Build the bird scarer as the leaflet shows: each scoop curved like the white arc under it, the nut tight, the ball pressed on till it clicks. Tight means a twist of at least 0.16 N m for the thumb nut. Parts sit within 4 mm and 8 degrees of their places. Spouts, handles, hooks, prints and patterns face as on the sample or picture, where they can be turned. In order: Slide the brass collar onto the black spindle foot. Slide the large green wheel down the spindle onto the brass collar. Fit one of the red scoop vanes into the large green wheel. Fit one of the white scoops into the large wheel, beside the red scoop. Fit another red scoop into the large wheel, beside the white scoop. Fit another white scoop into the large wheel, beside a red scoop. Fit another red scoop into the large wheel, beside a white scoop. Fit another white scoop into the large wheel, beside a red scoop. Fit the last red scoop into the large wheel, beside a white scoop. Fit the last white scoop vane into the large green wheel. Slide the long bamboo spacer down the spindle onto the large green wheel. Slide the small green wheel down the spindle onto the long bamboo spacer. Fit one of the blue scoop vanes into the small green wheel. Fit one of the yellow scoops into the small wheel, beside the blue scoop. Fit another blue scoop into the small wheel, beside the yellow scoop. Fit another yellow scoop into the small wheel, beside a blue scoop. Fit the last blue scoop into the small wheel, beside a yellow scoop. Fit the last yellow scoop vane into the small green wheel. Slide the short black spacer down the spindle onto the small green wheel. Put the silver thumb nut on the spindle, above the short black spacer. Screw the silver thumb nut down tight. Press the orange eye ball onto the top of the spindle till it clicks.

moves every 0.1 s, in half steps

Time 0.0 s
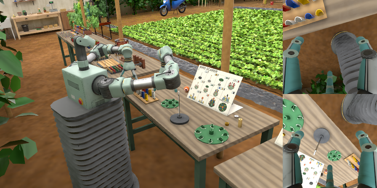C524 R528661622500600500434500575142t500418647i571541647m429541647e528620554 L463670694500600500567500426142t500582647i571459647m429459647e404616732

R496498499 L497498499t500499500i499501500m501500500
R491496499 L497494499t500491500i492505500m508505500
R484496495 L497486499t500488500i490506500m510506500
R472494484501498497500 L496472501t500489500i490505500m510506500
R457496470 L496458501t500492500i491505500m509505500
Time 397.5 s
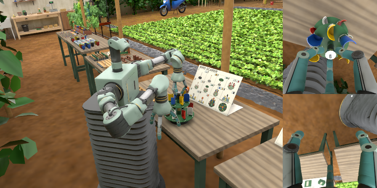C524 R512664506501600500530500595142t500418647i571541647m429541647e462626461 L549677633500600500599500486035t500525647i522487647m478487647e549630702

L498498501500364500500
L498498501500364500500
L498498501500366500500t500498500i498501500m501501500
L498498501500390500500t500494500i495503500m504503500
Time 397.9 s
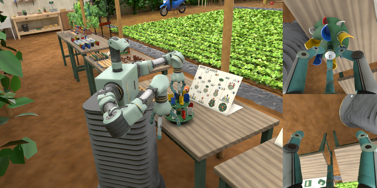C524 R512664506501600500530500595142t500418647i571541647m429541647e462626461 L549677633500600500580500560034t500524647i521488647m478487647e549634702

L498498501500424500500
L498498501500460500500t500494500i495503500m504502500
L498498501500482500500t500500499i495503500m500500499
Lt500497499i498501499m502501499
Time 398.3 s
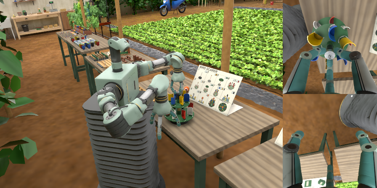C524 R512664506501600500530500595142t500418647i571541647m429541647e462626461 L549677633500600500562500579027t500521647i517490648m480488647e550636701

Lt500491496i490505495m509506496
Lt500486495i485508492m515510493
L498498501500502500500t500487494i485508491m516510492
L498498501500532500500i485508492m515509493
L498496501500576500500
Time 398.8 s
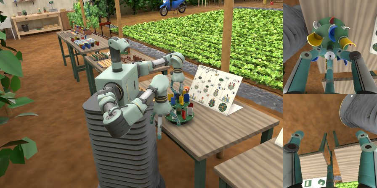C524 R512664506501600500530500595142t500418647i571541647m429541647e462626461 L549677633500600500564500577023t500519647i516491646m482489646e550636701

L498496501500614500500
L500496500500634500500
L500496500500638500500
L499496498500640500500
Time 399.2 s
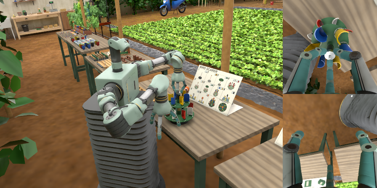C524 R512664506501600500530500595142t500418647i571541647m429541647e462626461 L549677633500600500599500517023t500519646i516491646m482489646e549632702

L497496499500638500500m516510492
L497496499500638500500t500487494i484508491m517510491
L497496499500638500500t500485493i482509490m518511490
L497496499500640500500t500488495i486507493m515509493
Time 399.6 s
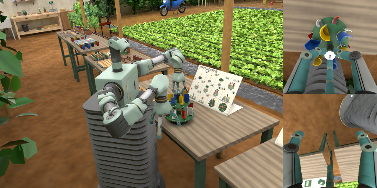C524 R512664506501600500530500595142t500418647i571541647m429541647e462626461 L549677633500600500581500441023t500519646i516491646m482490646e548628702

L497496499500640500500i485507492m515510492
L497496499498640501500t500486494i484508491m517510491
L496496499498638501500i483509490m518511490
L496496499500638500500t500484493i481510489m519512489
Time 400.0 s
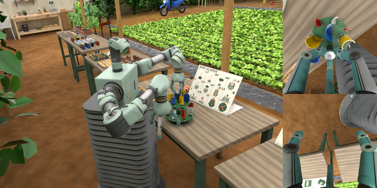C524 R512664506501600500530500595142t500418647i571541647m429541647e462626461 L549677633500600500513500401023t500519647i516491646m482490646e548625703

L496496499500638500500m520512489
L496496499500638500500t500483492i480510488m520513488
L496496501500638500500
L496496501500640500500t500484492
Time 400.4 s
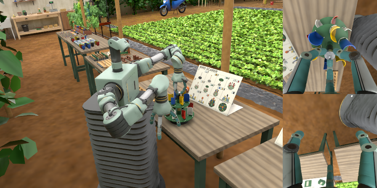C524 R512664506501600500530500595142t500418647i571541647m429541647e462626461 L549677632500600500438500422023t500519647i515491646m482490646e547622703

L496496501500640500500
L496496501500638500500i482513488m522510488
L496496501498618501500i484517488m524506488
L498498501500496500500i486520489m525502489
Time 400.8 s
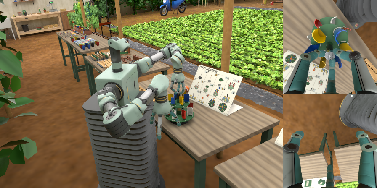C524 R512664506501600500530500595142t500418647i571541647m429541647e462626461 L549677633500600500401500489023t500518646i511485646m479497646e547619703

Li487522489m526500489
Lt499485493i488523489m527499489
hold
hold
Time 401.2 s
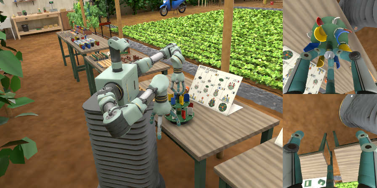C524 R512664506501600499530500595142t500418647i571541647m429541647e462626461 L549677633500600500405500470022t500518646i516488647m482493646e547620703

L499498498500508500500t499485493i483520487m523502489
L499498498500516500500
L499498498500524500500t499485493i483521487m524501489
L499498498500526500500
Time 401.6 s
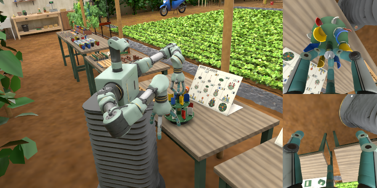C524 R512664506501600499530500595142t500418647i571541647m429541647e462626461 L549677633500600500403500475022t500518646i515488647m482494646e547620703

Lt499485493i484522487m525499489
L499498498500512500500
Lt499485493i485523487m525498489
hold
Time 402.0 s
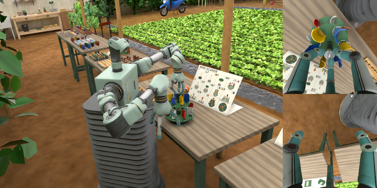C524 R512664506501600499530500595142t500418647i571541647m429541647e462626461 L549677633499600500401499483022t500518646i516488647m482493646e547619703

Lt499485493i485524487m526497489
L498498501500500500500
hold
Lt499485493i485525486
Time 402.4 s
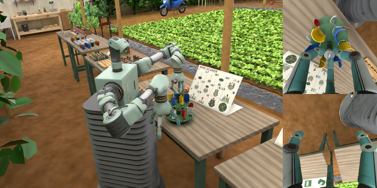C524 R512664506501600499530500595142t500418647i571541647m429541647e462626461 L549677633499600500402499482022t500518646i516488647m483493646e546620703

hold
L498498501500500500500
hold
hold
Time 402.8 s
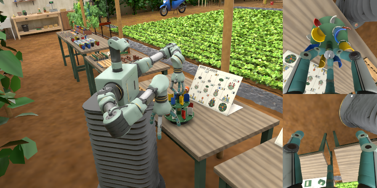C524 R512664506501600499530500595142t500418647i571541647m429541647e462626461 L549677633499600500402499481022t500518646i518489647m484492646e546620703

hold
Li482521486m522500490
Lt500493497i490509495m509502496
Lt500501500i500500501m500499500
Lt500502500i501500500m499499500
Lt500503500i503500500m498498500
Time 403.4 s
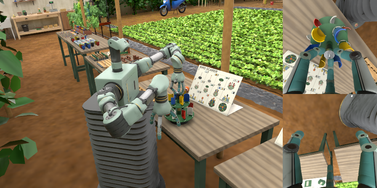C524 R512664506501600500530500595142t500418647i571541647m429541647e462626461 L549677633499600500402499482026t500520647i519488648m481492646e546620703

Lt500503500i504499499m498497500
Lt500505500i504499499m497496500
Li502499499m497496500
Lm498498500
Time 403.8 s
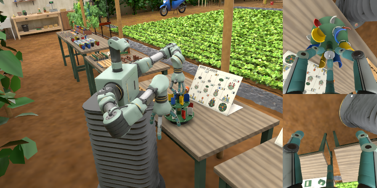C524 R512664506501600500530500595142t500418647i571541647m429541647e462626461 L549677633499600500402499482035t500525647i522487647m478488646e546620703

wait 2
L497490499
L499480496499504498500
L501466502
L502456512499500498500t500501500i501499500m499499500
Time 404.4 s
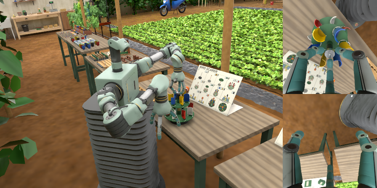C524 R512664506501600500530500595142t500418647i571541647m429541647e462626461 L549675633500600500401500484035t500526647i522487646m478488646e546618703

L509454533500488500500t500510500i508495500m492495500
L514458556500474500500t500514500i512493500m488492500
L520470575500464500500
L522482587500456500500
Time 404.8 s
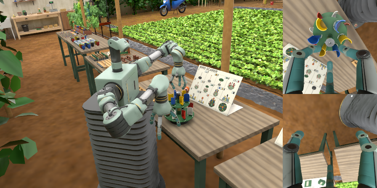C524 R512664506501600500530500595142t500418647i571541647m429541647e462626461 L551668640500600500404500472058t500538647i532482647m468481646e540616710

L526490592500454500500
L525496595500452500500
L527498594502452499500
L524500593502452499500
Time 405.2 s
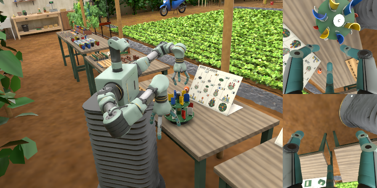C524 R512664506501600500530500595142t500418647i571541647m429541647e462626461 L556667656500600500415500447063t500540647i534480646m466480646e530621721

L526500592502452499500
L526500592500452500500
L527500594500452500500
L527500594502452499500
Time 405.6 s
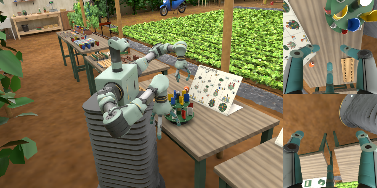C524 R512664506501600500530500595142t500418647i571541647m429541647e462626461 L560668672500600499433499426064t500540647i534480646m466480646e521626728

L524500593502452499500
L524500593502452499500
L526500592501452497500
L526500592501452497500
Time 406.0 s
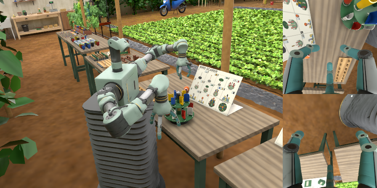C524 R512664506501600500530500595142t500418647i571541647m429541647e462626461 L565668688500600500457500410064t500540647i534480646m466480646e515630733

L526500592502452499500
L524498593500452500500
L524498593500452500500
L524500593500452500500
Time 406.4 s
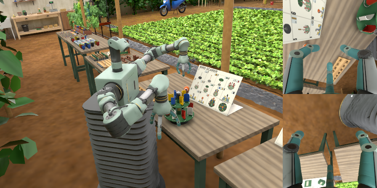C524 R512664506501600499530500595142t500418647i571541647m429541647e462626461 L570668704500600499484499401064t500540647i534480646m466480646e511633735

L526502592502452499500
L525506591502452499500
L525512591502452499500
L525518589501454497500
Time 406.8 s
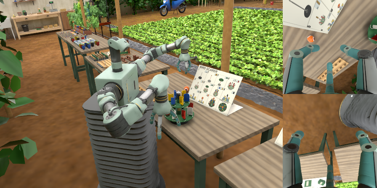C524 R512664506501600499530500595142t500418647i571541647m429541647e462626461 L574670719500600499512499401064t500540647i534480646m466480646e510634735

L524526587502452499500
L524532585501452497500
L522542579502452499500
L520552573499452498500
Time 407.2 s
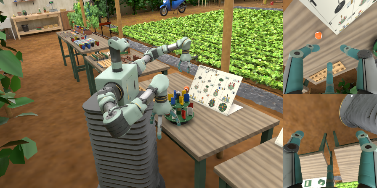C524 R512664506501600499530500595142t500418647i571541647m429541647e462626461 L579676734500600500539499408064t500540647i534480646m466480646e510634735

L517564566500454500500
L515576560500458500500
L513592553502468499500
L510608545
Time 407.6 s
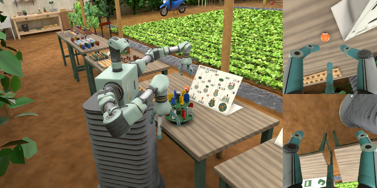C524 R512664506501600499530500595142t500418647i571541647m429541647e462626461 L582689745500600499561500421064t500540647i534480646m466480646e513635734

L509614533
Re503502501 L505608522e522510489
L501586510
L499558504
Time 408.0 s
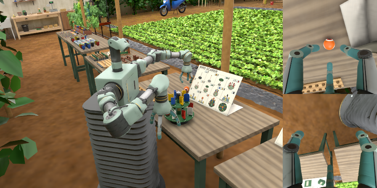C524 R512664506501600499530500595142t500418647i571541647m429541647e462626461 L584707750500600500563500423064t500540647i534480646m466480646e516637732

L498532501
hold
L497502499
hold
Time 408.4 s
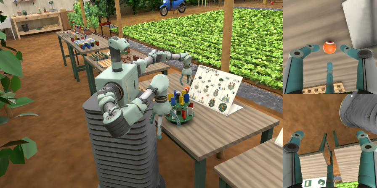C524 R512664506501600499530500595142t500418647i571541647m429541647e462626461 L584712750500600500563500422064t500540647i534480646m466480646e517638732

hold
hold
hold
L497494497
L498494494
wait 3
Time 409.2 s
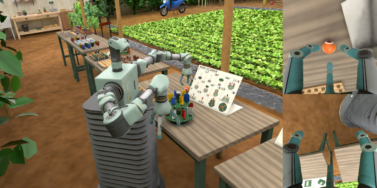C524 R512664506501600499530500595142t500418647i571541647m429541647e462626461 L584712749500600500563500422064t500540647i534480646m466480646e517638732

L497498499
L496504499
L494512500500498500500
L492524502
L492536502
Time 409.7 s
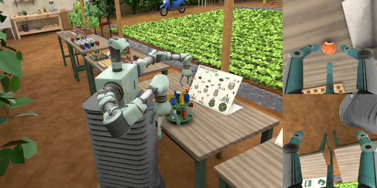C524 R512664506501600499530500595142t500418647i571541647m429541647e462626461 L583714750500600500564500423064t500540647i534480646m466480646e517638732

L494542502
L496540499t500496500i497502500m503502500
L497532499t500495500i496502500m504503500
L497524499t500495500i496502500
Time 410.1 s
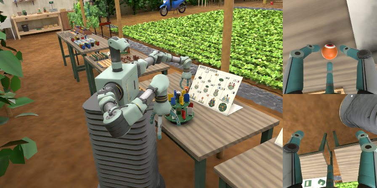C524 R512664506501600499530500595142t500418647i571541647m429541647e462626461 L583721750500600500564500423059t500537647i532481646m468481646e518640731

Lt500495500i496502500m504502500
L497504499t500495500i496502500m504502500
Lt500495500i496502500
Lt500495500i496503500m503502500
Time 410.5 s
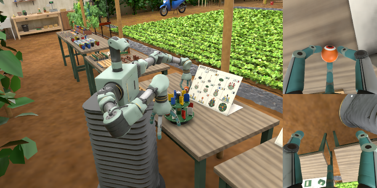C524 R512664506501600499530500595142t500418647i571541647m429541647e462626461 L583723750500600500564500423048t500531647i528484646m472483646e519641731

Lt500495500i496503500m503502500
Lt500495500i496502500m503502500
Lt500500499i501500500m503502500
Lt500492497i490506496m509506497
